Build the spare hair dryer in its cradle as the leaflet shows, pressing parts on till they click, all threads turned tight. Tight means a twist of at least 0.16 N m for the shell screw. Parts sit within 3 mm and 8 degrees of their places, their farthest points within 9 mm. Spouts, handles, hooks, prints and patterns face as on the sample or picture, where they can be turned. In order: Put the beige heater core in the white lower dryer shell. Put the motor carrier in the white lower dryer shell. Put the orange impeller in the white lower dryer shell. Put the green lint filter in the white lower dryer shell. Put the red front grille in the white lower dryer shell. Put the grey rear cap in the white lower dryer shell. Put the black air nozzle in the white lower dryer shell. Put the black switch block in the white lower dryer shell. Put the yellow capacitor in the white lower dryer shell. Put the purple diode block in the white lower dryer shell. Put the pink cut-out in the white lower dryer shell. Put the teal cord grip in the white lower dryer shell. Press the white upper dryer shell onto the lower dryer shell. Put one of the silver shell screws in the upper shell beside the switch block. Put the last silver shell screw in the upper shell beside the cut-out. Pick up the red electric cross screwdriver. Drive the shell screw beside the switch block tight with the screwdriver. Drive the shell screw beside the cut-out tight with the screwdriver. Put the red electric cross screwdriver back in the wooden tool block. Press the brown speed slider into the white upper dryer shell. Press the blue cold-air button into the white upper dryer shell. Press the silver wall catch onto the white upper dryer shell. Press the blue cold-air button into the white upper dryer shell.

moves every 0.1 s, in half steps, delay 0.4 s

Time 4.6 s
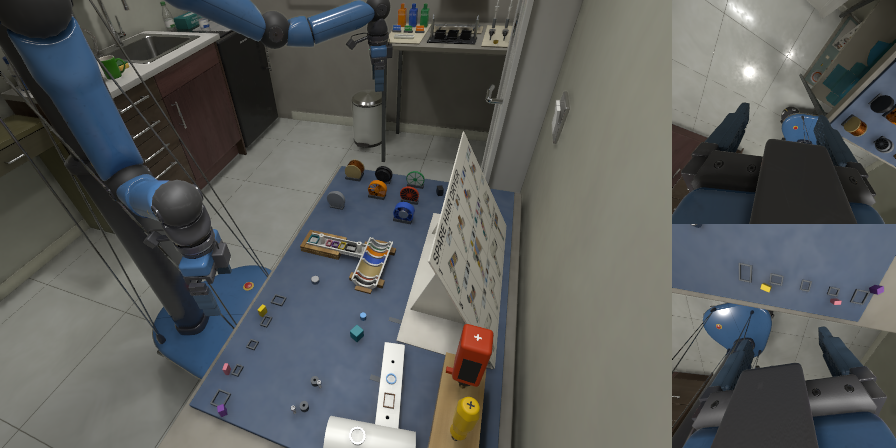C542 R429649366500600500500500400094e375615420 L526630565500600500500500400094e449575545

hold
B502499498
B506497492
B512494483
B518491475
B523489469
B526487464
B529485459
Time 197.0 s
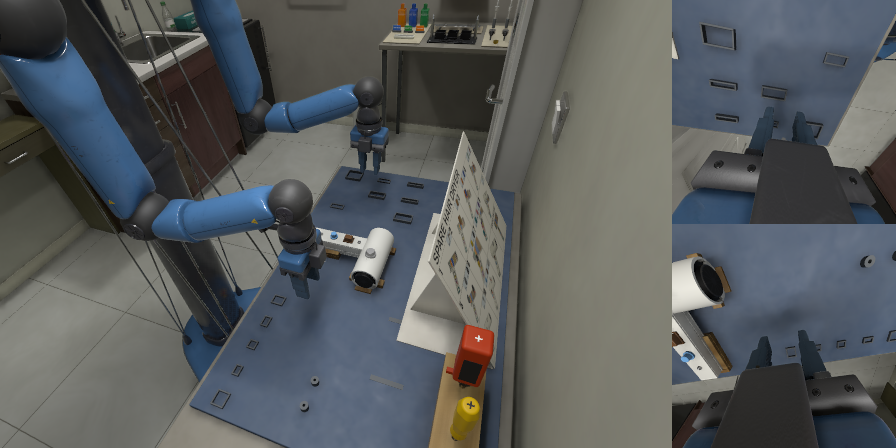C542 R474657373500600500463500407040e397615389 L513656476500600500407500537030e436615490

hold
hold
hold
hold
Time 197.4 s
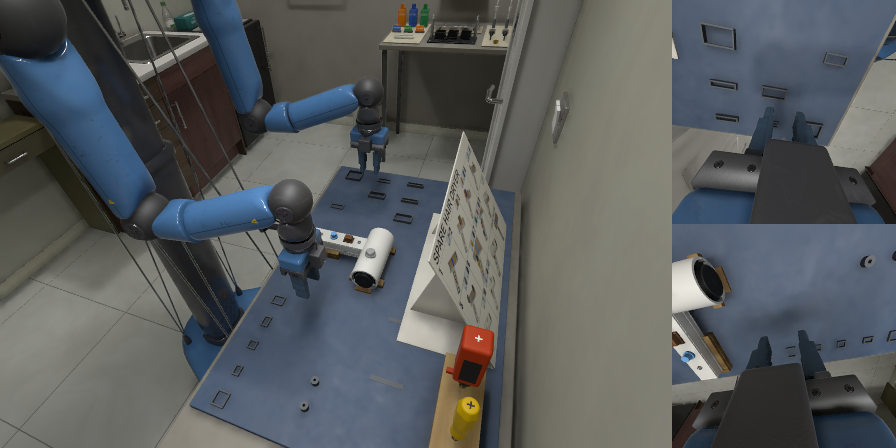C542 R474656373500600500463500407040e397615389 L513656476500600500407500537030e436615490

hold
hold
hold
hold
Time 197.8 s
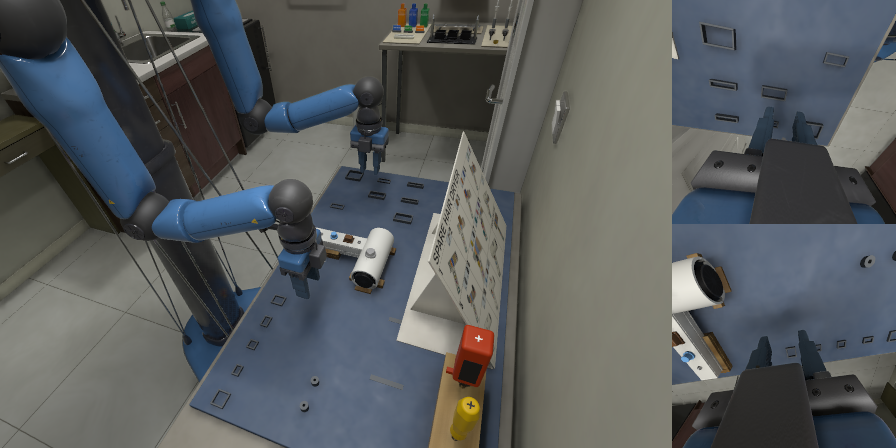C542 R474656373500600500463500407040e397615389 L513656476500600500407500537030e436615490

done
